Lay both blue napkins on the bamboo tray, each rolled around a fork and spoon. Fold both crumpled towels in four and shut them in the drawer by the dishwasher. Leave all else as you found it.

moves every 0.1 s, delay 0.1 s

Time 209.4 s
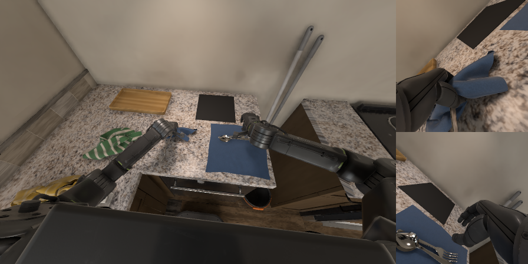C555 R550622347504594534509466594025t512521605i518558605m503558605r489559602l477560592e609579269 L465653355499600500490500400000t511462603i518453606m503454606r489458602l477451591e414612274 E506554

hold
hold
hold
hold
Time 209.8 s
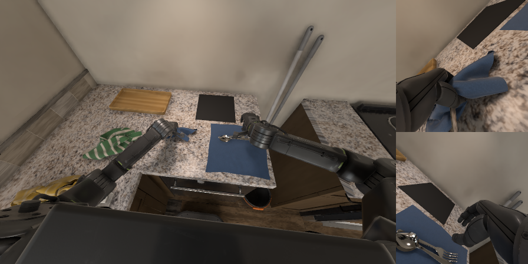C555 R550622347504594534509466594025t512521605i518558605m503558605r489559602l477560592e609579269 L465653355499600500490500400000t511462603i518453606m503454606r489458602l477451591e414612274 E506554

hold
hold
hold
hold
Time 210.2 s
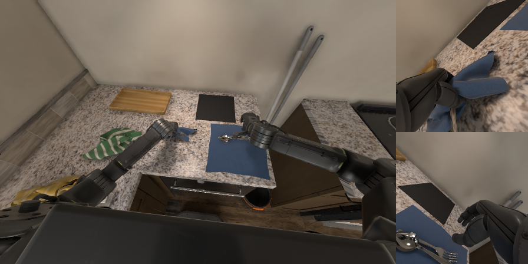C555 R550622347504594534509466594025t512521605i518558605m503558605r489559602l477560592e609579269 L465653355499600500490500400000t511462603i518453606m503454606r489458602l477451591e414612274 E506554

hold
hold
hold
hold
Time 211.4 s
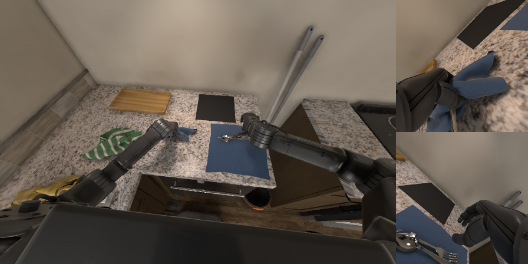C555 R550622347504594534509466594025t512521605i518558605m503558605r489559602l477560592e609579269 L465653355499600500490500400000t511462603i518453606m503454606r489458602l477451591e414612274 E506554

hold
hold
hold
hold
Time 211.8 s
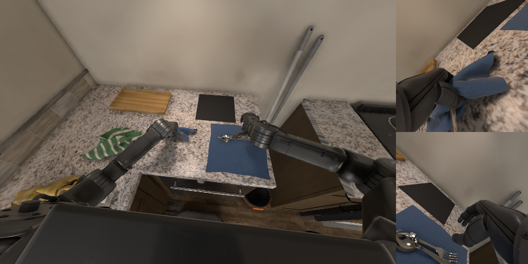C555 R550622347504594534509466594025t512521605i518558605m503558605r489559602l477560592e609579269 L465653355499600500490500400000t511462603i518453606m503454606r489458602l477451591e414612274 E506554

hold
hold
hold
hold
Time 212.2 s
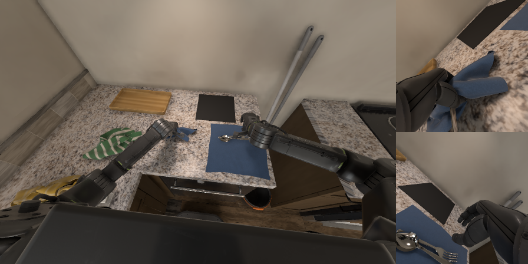C555 R550622347504594534509466594025t512521605i518558605m503558605r489559602l477560592e609579269 L465653355499600500490500400000t511462603i518453606m503454606r489458602l477451591e414612274 E506554

hold
hold
hold
hold
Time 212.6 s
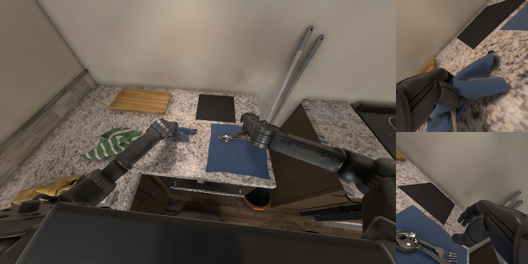C555 R550622347504594534509466594025t512521605i518558605m503558605r489559602l477560592e609579269 L465653355499600500490500400000t511462603i518453606m503454606r489458602l477451591e414612274 E506554

hold
hold
hold
hold
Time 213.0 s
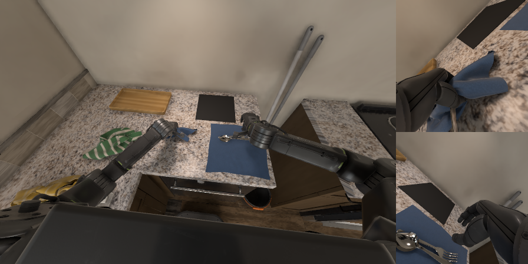C555 R550622347504594534509466594025t512521605i518558605m503558605r489559602l477560592e609579269 L465653355499600500490500400000t511462603i518453606m503454606r489458602l477451591e414612274 E506554

hold
hold
hold
hold
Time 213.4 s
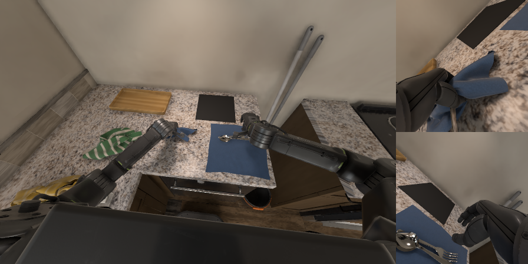C555 R550622347504594534509466594025t512521605i518558605m503558605r489559602l477560592e609579269 L465653355499600500490500400000t511462603i518453606m503454606r489458602l477451591e414612274 E506554

hold
hold
hold
hold
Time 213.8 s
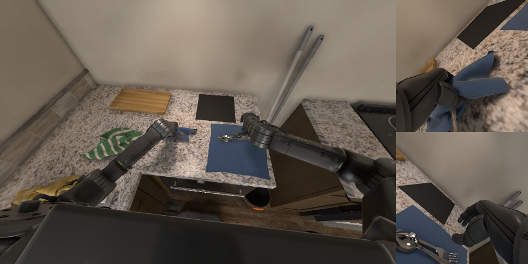C555 R550622347504594534509466594025t512521605i518558605m503558605r489559602l477560592e609579269 L465653355499600500490500400000t511462603i518453606m503454606r489458602l477451591e414612274 E506554

hold
hold
hold
hold
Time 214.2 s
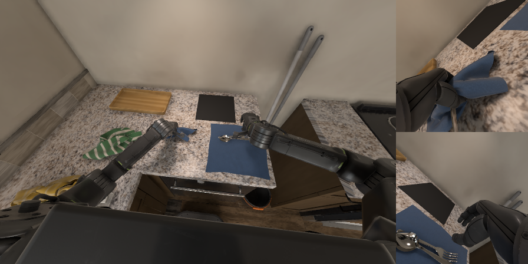C555 R550622347504594534509466594025t512521605i518558605m503558605r489559602l477560592e609579269 L465653355499600500490500400000t511462603i518453606m503454606r489458602l477451591e414612274 E506554

hold
hold
hold
hold
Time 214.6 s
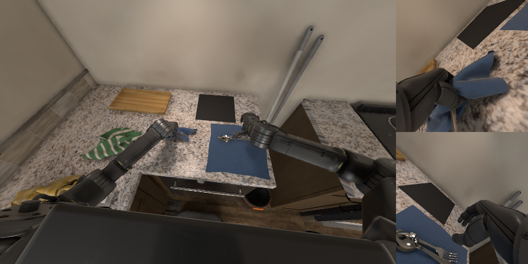C555 R550622347504594534509466594025t512521605i518558605m503558605r489559602l477560592e609579269 L465653355499600500490500400000t511462603i518453606m503454606r489458602l477451591e414612274 E506554

hold
hold
Lt503489496i499510496
Lt502495499i499506498m501503499r500499500
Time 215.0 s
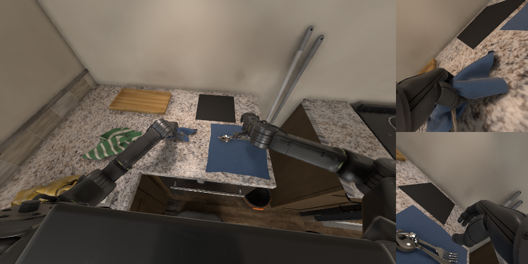C555 R550622347504594534509466594025t512521605i518558605m503558605r489559602l477560592e609579269 L465653355499600500490500400000t511462603i518453606m503454606r489458602l477451591e414612274 E506554

Lt501505501i499500499m501498499r500494500l500498500
Lt501508501i499498499m501497499r500493500
Lt501508501
Li500499500m500499500r500498500l499501501
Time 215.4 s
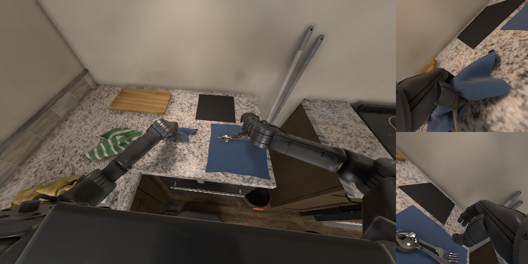C555 R550622347504594534509466594025t512521605i518558605m503558605r489559602l477560592e609579269 L465653355499600500490500400003t512468604i518453605m504452605r489453602l477449591e414612274 E506554

Lt501507500i500497500m500497500r500497500l499498500
Lt500504500i500499500m500499500r500499500l500499500
Lt500505500i500496500m500496500r500496500l500496500
Lt500501500i500498500m500498500l500498500
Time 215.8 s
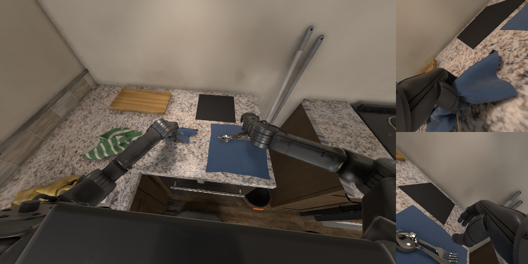C555 R550622347504594534509466594025t512521605i518558605m503558605r489559602l477560592e609579269 L465653355499600500490500400012t513474604i518450605m504450605r489450602l477448591e414612274 E506554

Lt500502500i500495500m500496500r500495500l500495500
Ll500497500
hold
hold
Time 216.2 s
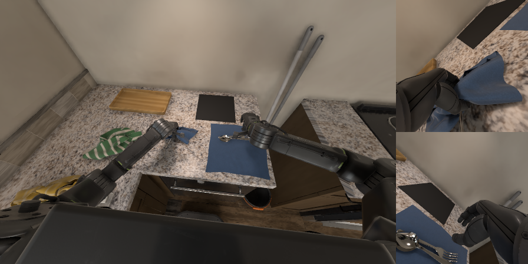C555 R550622347504594534509466594025t512521605i518558605m503558605r489559602l477560592e609579269 L465653355499600500490500400018t513476604i518446605m504446605r489445602l477443592e414612274 E506554

Lt500502500i500498500m500497500r500498500l500498500
Lt500501500i500499500m500499500r500499500l500499500
Lt500504500i500496500m500496500r500496500l500496500
hold
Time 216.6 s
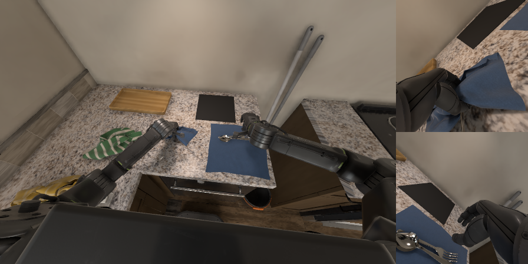C555 R550622347504594534509466594025t512521605i518558605m503558605r489559602l477560592e609579269 L465653355499600500490500400021t513477604i518444605m504444605r489443602l477442592e414612274 E506554

hold
Lt500501500
Lt500502500i500498500m500498500r500498500l500497500
Lt500501500i500499500m500499500r500499500l500499500
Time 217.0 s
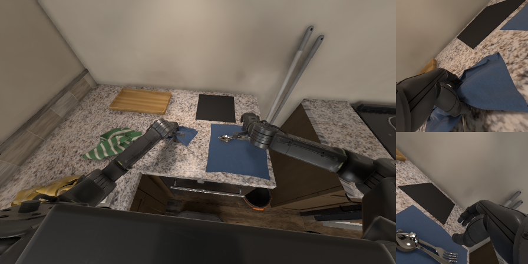C555 R550622347504594534509466594025t512521605i518558605m503558605r489559602l477560592e609579269 L465653355499600500490500400027t513480604i518441605m504441605r489440602l477439592e414612274 E506554

Lt500504500i500496500m500496500r500496500l500496500
hold
hold
Lt500501500
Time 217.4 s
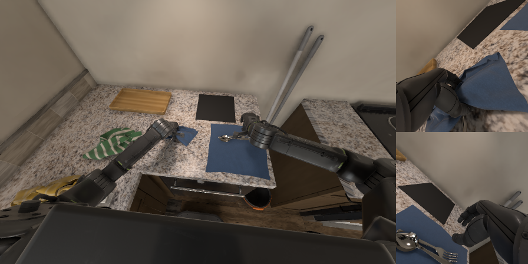C555 R550622347504594534509466594025t512521605i518558605m503558605r489559602l477560592e609579269 L465653355499600500490500400034t513484604i518437605m504437605r489437602l477435592e414612274 E506554

Lt500502500i500498500m500498500r500498500l500498500
Lt500501500i500499500m500499500r500499500l500499500
Lt500502500i500498500m500498500r500498500l500498500
hold
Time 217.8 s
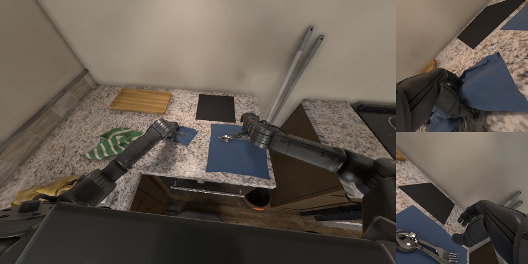C555 R550622347504594534509466594025t512521605i518558605m503558605r489559602l477560592e609579269 L465653355499600500490500400037t513485604i518436605m504436605r489435602l477434592e414612274 E506554

hold
Lt500501500
hold
hold
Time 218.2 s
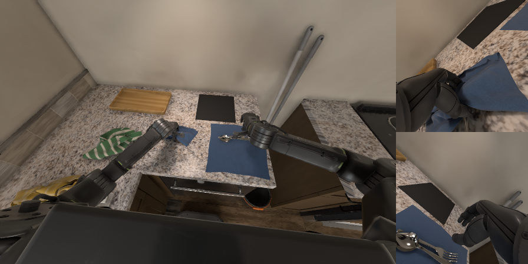C555 R550622347504594534509466594025t512521605i518558605m503558605r489559602l477560592e609579269 L465653355499600500490500400039t513486604i518435605m504435605r489434602l477433592e414612274 E506554

hold
hold
hold
hold
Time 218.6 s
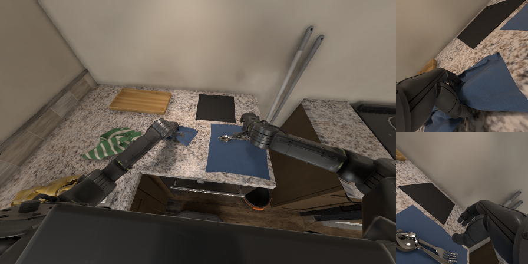C555 R550622347504594534509466594025t512521605i518558605m503558605r489559602l477560592e609579269 L465653355499600500490500400040t513487604i518435605m504435605r489434602l477433592e414612274 E506554

hold
hold
hold
hold
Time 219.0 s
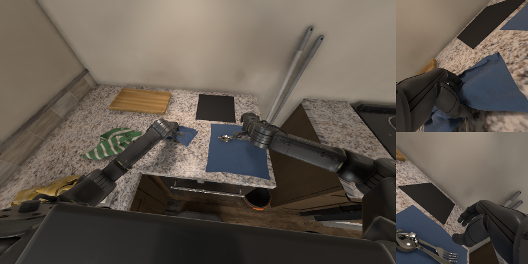C555 R550622347504594534509466594025t512521605i518558605m503558605r489559602l477560592e609579269 L465653355499600500490500400040t513487604i518435605m504435605r489434602l477433592e414612274 E506554

hold
hold
hold
hold
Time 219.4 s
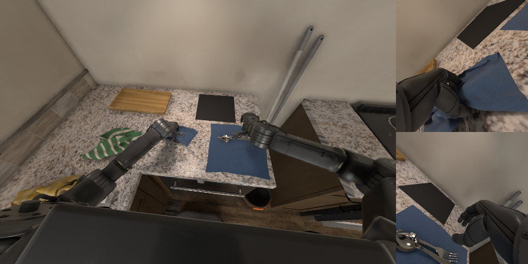C555 R550622347504594534509466594025t512521605i518558605m503558605r489559602l477560592e609579269 L465653355499600500490500400040t513487604i518435605m504435605r489434602l477433592e414612274 E506554

hold
hold
hold
hold
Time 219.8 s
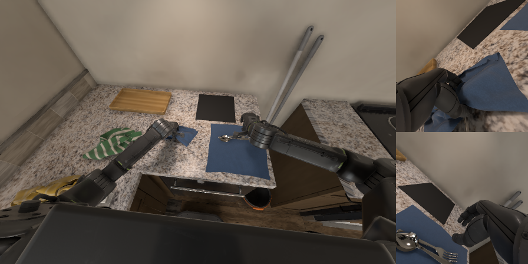C555 R550622347504594534509466594025t512521605i518558605m503558605r489559602l477560592e609579269 L465653355499600500490500400040t513487604i518435605m504435605r489434602l477433592e414612274 E506554

hold
hold
hold
hold
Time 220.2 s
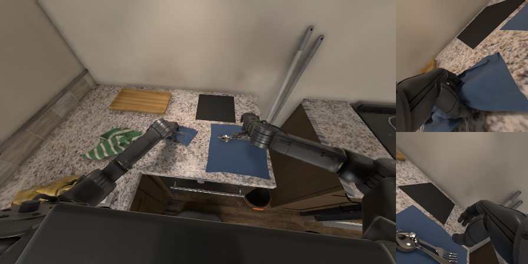C555 R550622347504594534509466594025t512521605i518558605m503558605r489559602l477560592e609579269 L465653355499600500490500400040t513487604i518435605m504435605r489434602l477433592e414612274 E506554

hold
hold
hold
hold
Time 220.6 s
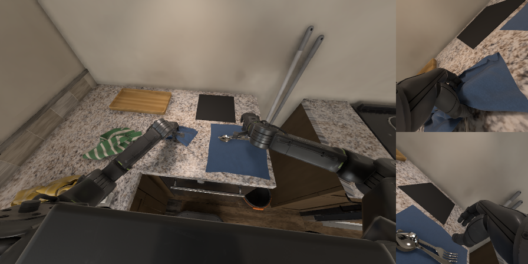C555 R550622347504594534509466594025t512521605i518558605m503558605r489559602l477560592e609579269 L465653355499600500490500400040t513487604i518435605m504435605r489434602l477433592e414612274 E506554

hold
hold
hold
hold
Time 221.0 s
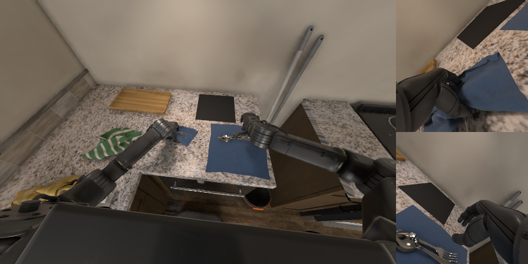C555 R550622347504594534509466594025t512521605i518558605m503558605r489559602l477560592e609579269 L465653355499600500490500400040t513487604i518435605m504435605r489434602l477433592e414612274 E506554

hold
hold
hold
hold
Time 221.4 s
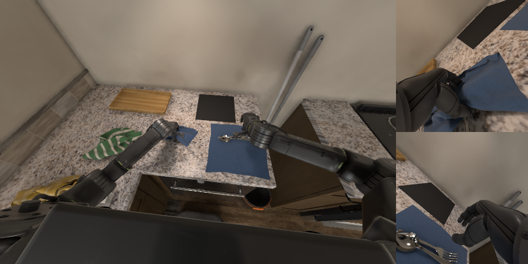C555 R550622347504594534509466594025t512521605i518558605m503558605r489559602l477560592e609579269 L465653355499600500490500400040t513487604i518435605m504435605r489434602l477433592e414612274 E506554

hold
hold
hold
hold
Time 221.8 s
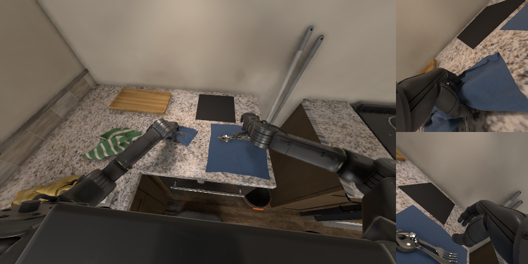C555 R550622347504594534509466594025t512521605i518558605m503558605r489559602l477560592e609579269 L465653355499600500490500400040t513487604i518435605m504435605r489434602l477433592e414612274 E506554

hold
hold
hold
hold
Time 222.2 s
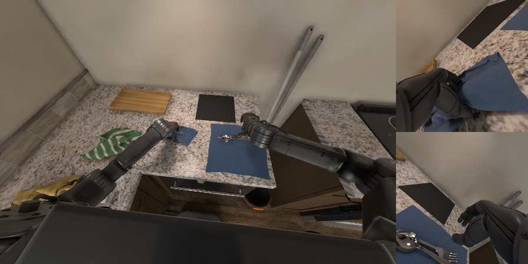C555 R550622347504594534509466594025t512521605i518558605m503558605r489559602l477560592e609579269 L465653355499600500490500400040t513487604i518435605m504435605r489434602l477433592e414612274 E506554

hold
hold
hold
hold
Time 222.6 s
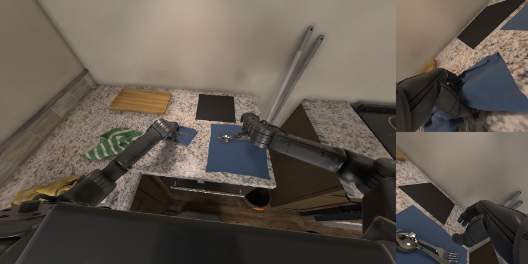C555 R550622347504594534509466594025t512521605i518558605m503558605r489559602l477560592e609579269 L465653355499600500490500400040t513487604i518435605m504435605r489434602l477433592e414612274 E506554

hold
hold
hold
hold
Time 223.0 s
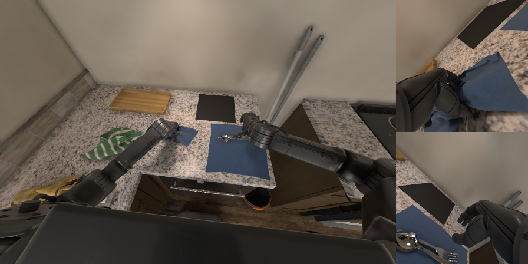C555 R550622347504594534509466594025t512521605i518558605m503558605r489559602l477560592e609579269 L465653355499600500490500400040t513487604i518435605m504435605r489434602l477433592e414612274 E506554

hold
hold
hold
hold
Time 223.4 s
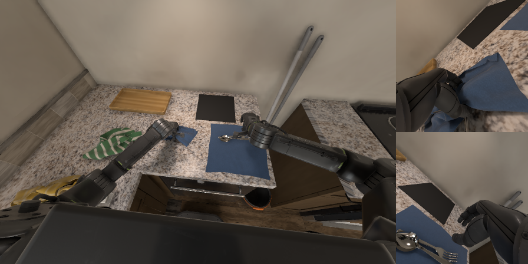C555 R550622347504594534509466594025t512521605i518558605m503558605r489559602l477560592e609579269 L465653355499600500490500400040t513487604i518435605m504435605r489434602l477433592e414612274 E506554

hold
hold
hold
hold
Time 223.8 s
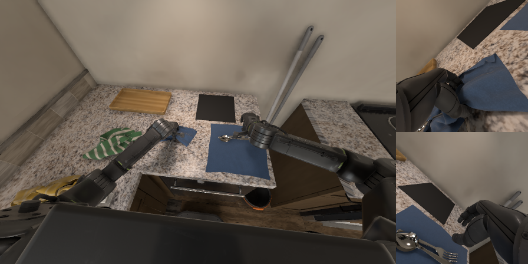C555 R550622347504594534509466594025t512521605i518558605m503558605r489559602l477560592e609579269 L465653355499600500490500400040t513487604i518435605m504435605r489434602l477433592e414612274 E506554

hold
hold
hold
hold
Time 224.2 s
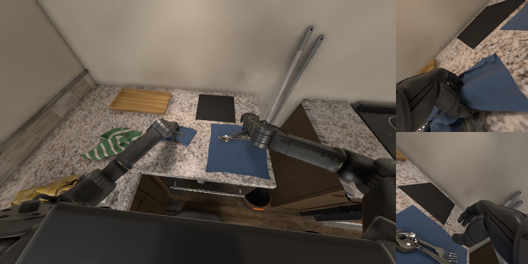C555 R550622347504594534509466594025t512521605i518558605m503558605r489559602l477560592e609579269 L465653355499600500490500400040t513487604i518435605m504435605r489434602l477433592e414612274 E506554

hold
hold
hold
hold
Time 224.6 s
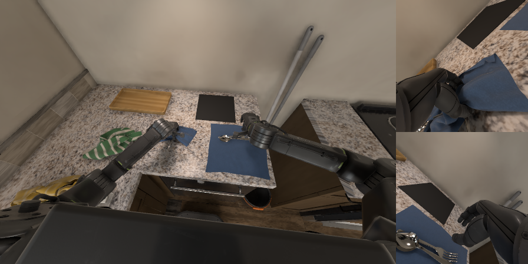C555 R550622347504594534509466594025t512521605i518558605m503558605r489559602l477560592e609579269 L465653355499600500490500400040t513487604i518435605m504435605r489434602l477433592e414612274 E506554

hold
hold
hold
hold
